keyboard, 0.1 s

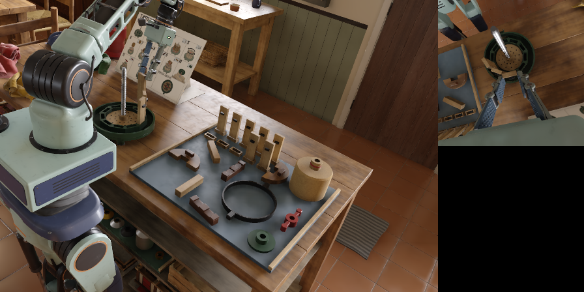R -181 621 1325, -25 92 -29, -75 1 66, 34. Base. Camera 830, 8 56 82, 99 -15 0

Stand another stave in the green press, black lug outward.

> a2 f3 q1 x34
